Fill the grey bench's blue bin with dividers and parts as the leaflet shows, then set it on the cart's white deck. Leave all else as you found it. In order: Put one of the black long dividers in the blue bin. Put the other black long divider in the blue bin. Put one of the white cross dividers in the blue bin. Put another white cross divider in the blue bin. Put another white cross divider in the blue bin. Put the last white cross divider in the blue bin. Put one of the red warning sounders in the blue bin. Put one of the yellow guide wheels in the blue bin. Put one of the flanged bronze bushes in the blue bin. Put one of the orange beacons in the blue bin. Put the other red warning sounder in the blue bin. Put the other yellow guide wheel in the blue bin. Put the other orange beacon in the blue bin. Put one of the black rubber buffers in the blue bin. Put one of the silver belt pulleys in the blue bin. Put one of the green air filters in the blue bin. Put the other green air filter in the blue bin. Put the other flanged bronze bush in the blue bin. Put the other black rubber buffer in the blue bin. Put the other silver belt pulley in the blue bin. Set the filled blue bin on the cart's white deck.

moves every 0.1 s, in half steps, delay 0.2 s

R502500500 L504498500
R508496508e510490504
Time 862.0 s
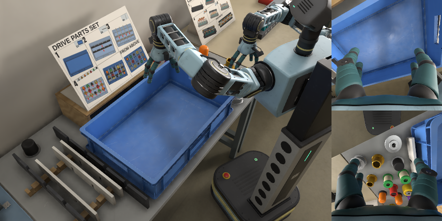C547 R591710514500600500413500451112t519434631i519566631m481566631r481434631e647670564 L495688473500600500587500549112t519566631i519434631m481434631r481566631e533641408

R514492520e522480508
R526486546e546476518 L502498498
R540478574e572484528
R552470598e590488530
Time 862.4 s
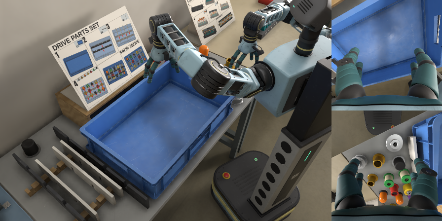C547 R592709517500600500413500451112t519434631i519566631m481566631r481434631e649669565 L495688473500600500587500549112t519566631i519434631m481434631r481566631e533641408

R560466612e606478526 L504498500
R562464618e608482520
R562464618e604484512
R562464618e598478502
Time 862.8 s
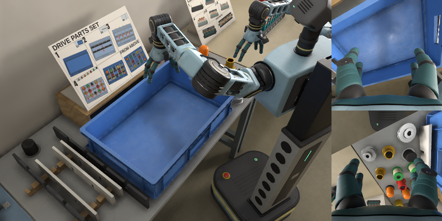C547 R602704536500600499413499451112t519434631i519566631m481566631r481434631e669665570 L495688474500600500587500549112t519566631i519434631m481434631r481566631e533641408

R562464618e588480496
R564464620
R564466620e570490490
R564468622e562488488
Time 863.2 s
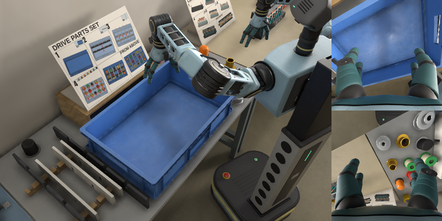C547 R612698557500600499413499451112t519434631i519566631m481566631r481434631e685662570 L495688473500600500587500549112t519566631i519434631m481434631r481566631e533641408

R564470622e550490488
R564474622e538498492
R564476622e530492490
R562480622e520488492
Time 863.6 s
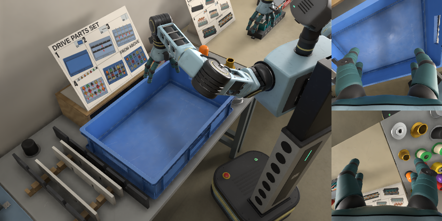C547 R622693576500600499413499451112t519434631i519566631m481566631r481434631e694661569 L495688473500600500587500549112t519566631i519434631m481434631r481566631e533641408

R564482624e510490494
R564486624e500494498
R564490624
R558500612
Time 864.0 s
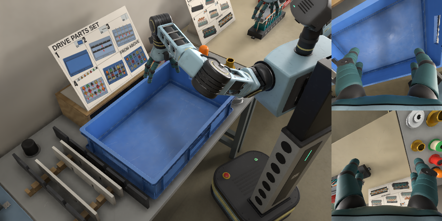C547 R632690598500600498413499451112t519434631i519566631m481566631r481434631e698660567 L495688473500600500587500549112t519566631i519434631m481434631r481566631e533641408

R550512596
R536520570
R522524542
R512520518
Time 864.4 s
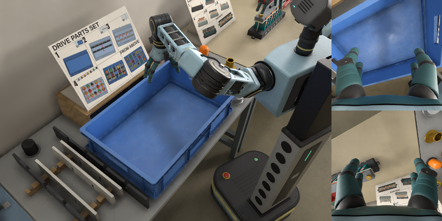C547 R643691618499600498413499451112t519434631i519566631m481566631r481434631e695661568 L495688474500600500587500549112t519566631i519434631m481434631r481566631e533641408

hold
R502504500
hold
hold
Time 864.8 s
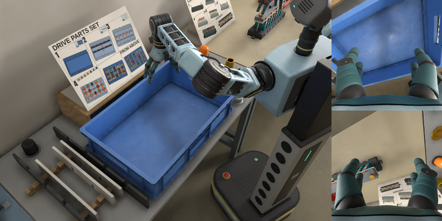C547 R644693621500600500413500451112t519434631i519566631m481566631r481434631e695662569 L495688473500600500587500549112t519566631i519434631m481434631r481566631e533641408

hold
hold
hold
R504498498
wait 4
B501505502
B501513507
B502522511
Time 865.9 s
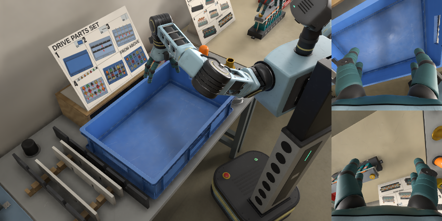C547 R644693621500600500413500451112t519434631i519566631m481566631r481434631e695662568 L495688473500600500587500549112t519566631i519434631m481434631r481566631e533641408

R492496492 B503529515
B503537519
B504544523
B504550525
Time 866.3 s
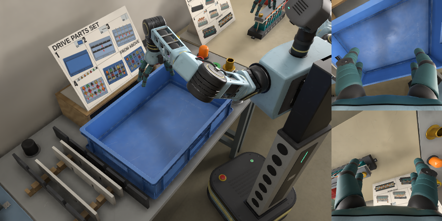C547 R628693617500600500415500448112t519434631i519566631m481566631r481434631e678662566 L485688464500600500585500552112t519566631i519434631m481434631r481566631e524641398

B504555528
B505560530
B505563532
B505564533
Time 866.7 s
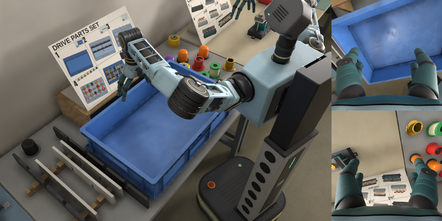C547 R600693607500600500418500442112t519434631i519566631m481566631r481434631e656662561 L467688445500600500582500558112t519566631i519434631m481434631r481566631e512641384

B505565533
B505565533
B505564532
B505561531
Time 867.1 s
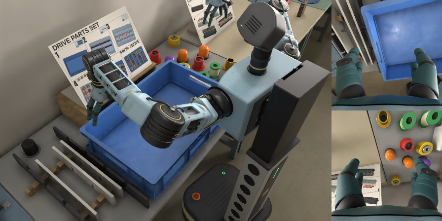C547 R560693590500600500425500434112t519434631i519566631m481566631r481434631e621662550 L444688416500600500575500566112t519566631i519434631m481434631r481566631e495641359

B505557529
B504553527
B504547524
B504540521
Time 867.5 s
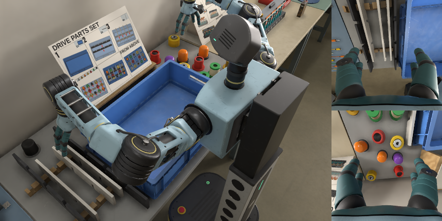C547 R523693571500600500431500427112t519434631i519566631m481566631r481434631e588662536 L424688386500600500569500573112t519566631i519434631m481434631r481566631e481641335

B503533517
B502526513
B501517509
B501509504
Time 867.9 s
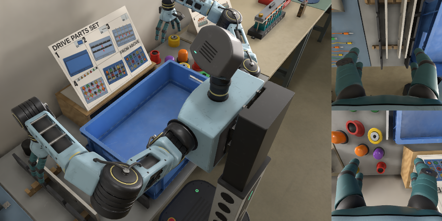C547 R500693555500600500436500423112t519434631i519566631m481566631r481434631e567662525 L413688365500600500564500577112t519566631i519434631m481434631r481566631e473641317

hold
hold
hold
hold
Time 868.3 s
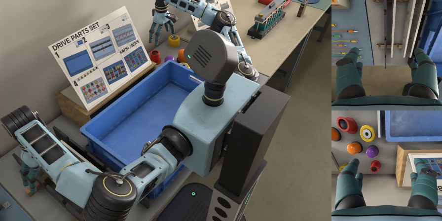C547 R494693551500600500437500422112t519434631i519566631m481566631r481434631e561662522 L410688359500600500563500578112t519566631i519434631m481434631r481566631e471641312

hold
hold
hold
hold
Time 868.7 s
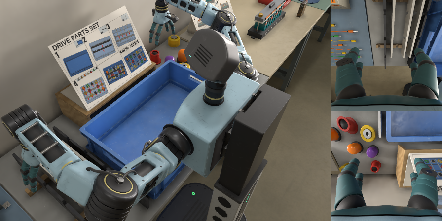C547 R494693551500600500437500422112t519434631i519566631m481566631r481434631e561662522 L411688359500600500563500578112t519566631i519434631m481434631r481566631e471641313

L502500498
L496504494504496500500e494512494
L486514490510492498500e486530486
L474526486516488496500e476554478
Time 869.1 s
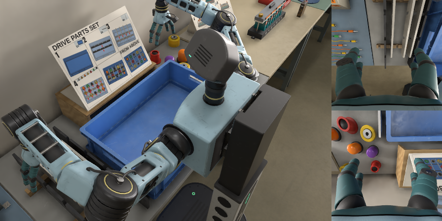C547 R494693551500600500437500422112t519434631i519566631m481566631r481434631e561662522 L411688359500600500563500578112t519566631i519434631m481434631r481566631e471641313

L464542486522484494500e464576476
L454558494526482490500e452596480
L448576512528482486500e440614490
L444590538526486484500e424624510
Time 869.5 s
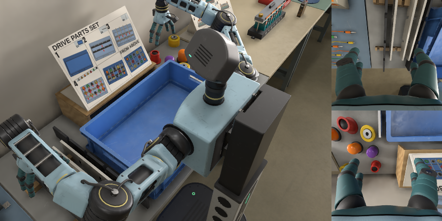C547 R494693551500600500437500422112t519434631i519566631m481566631r481434631e561662522 L407692358502600509557491581112t519566631i519434631m481434631r481566631e467649309

L444596574520492482500e408624538
L446592610514498482500e398614570
Re496498500 L454580642504504486500e396594598
L464560666496510492500e398568622
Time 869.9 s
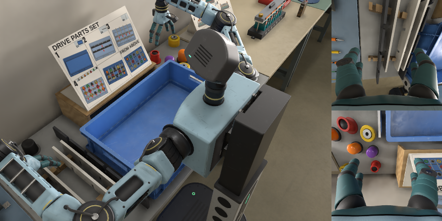C547 R494693551500600500437500422112t519434631i519566631m481566631r481434631e561662522 L395709365512596527547471583112t519566631i519434631m481434631r481566631e450675313

L472530680488516500500e408536640
L484504680480518508500e420504650
L492482670476516516500e438478648
L498464650474514524500e456464638
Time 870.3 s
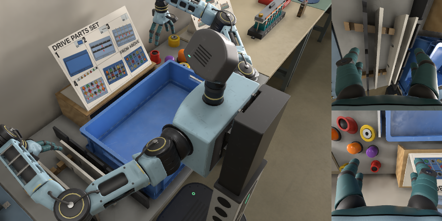C547 R494693551500600500437500422112t519434631i519566631m481566631r481434631e561662522 L389719390520595525549468581112t519566631i519434631m481434631r481566631e437683330

L500452626476512528500e474456624
L502450600480508528500e486458602
L502456574484506524500e496458576
L504468546488504518500e500474552
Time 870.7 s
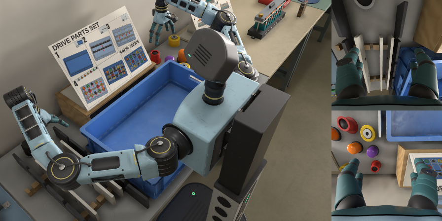C547 R494693552500600500437500422112t519434631i519566631m481566631r481434631e562661522 L388714417512599508559486579112t519566631i519434631m481434631r481566631e428679354

L502482524e502484528
L502492508
hold
hold
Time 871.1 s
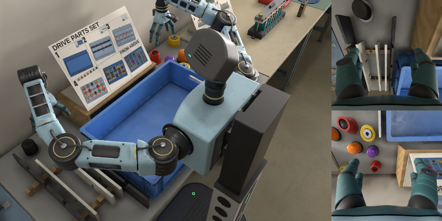C547 R495693552500600500437500422112t519434631i519566631m481566631r481434631e562661522 L388708427500600500562500578112t519566631i519434631m481434631r481566631e428673365

hold
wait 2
L504498496
hold
hold
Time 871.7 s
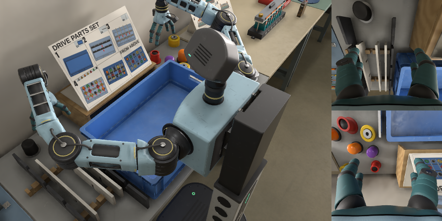C547 R494693552500600500437500422112t519434631i519566631m481566631r481434631e562661522 L388708427500600500562500578112t519566631i519434631m481434631r481566631e428673365

hold
L500508504t500498500i500502500m500502500r500497500
L498520510t500488500i500512500m500512500r500488500
L494544522t500488500r500488500
L490562534t500489500i500511500m500511500r500489500
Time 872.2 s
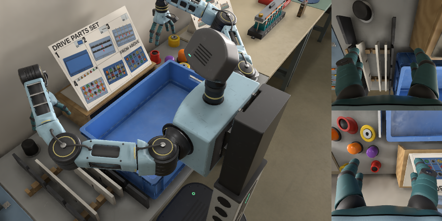C547 R494693551500600500437500422112t519434631i519566631m481566631r481434631e562661522 L388708427500600500562500578112t519566631i519434631m481434631r481566631e428673365

L488578544t500489500i500511500m500511500r500489500
L486582548t500489500i500511500m500511500r500489500
L488578540t500489500i500511500m500511500r500489500
L492566530t500489500i500511500m500511500r500489500
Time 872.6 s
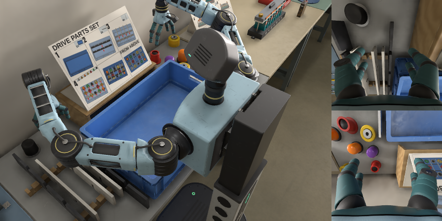C547 R494693551500600500437500422112t519434631i519566631m481566631r481434631e562661522 L386718433501600499562500578088t519552631i519447631m481447631r481552631e428676370

L496550516t500489500i500511500m500511500r500489500
L500532506t500489500i500511500m500511500r500489500
L502516500t500488500i500511500m500511500r500489500
L502506498t500488500i500512500m500512500r500488500
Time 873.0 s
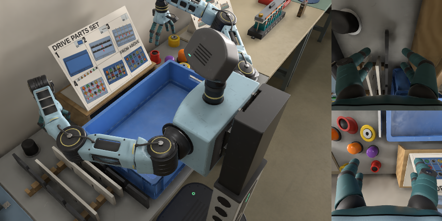C547 R494693552500600500437500422112t519434631i519566631m481566631r481434631e562661522 L384731439501600499562500578062t519538631i519460631m481460631r481540631e429681377

Lt500494500i500512500m500512500r500488500
Lt500495500i500506500m500506500r500494500
Lt500498499i500503499m500503499
Lt500494498i500506498m500506498r500494498
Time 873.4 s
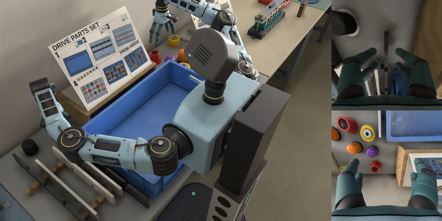C547 R494693552500600500437500422112t519434631i519566631m481566631r481434631e562661522 L384733439500600500562500578036t519525632i519473632m481473632r481527632e429682377

Lt500499499i500502499m500502499r500498499
Lt500497500i500506499m500506499r500494499
Lt500495499i500509498m500509498r500491498
L502500498t500502501i500499501m500499501r500501501
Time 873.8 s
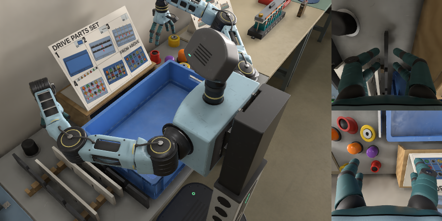C547 R494693552500600500437500422112t519434631i519566631m481566631r481434631e562661522 L384733439500600500562500578026t519520630i519478630m481478630r481522631e429682377

L502510498t500502501i500498501m500498501r500502501
L502524498
L502540498
L502548498
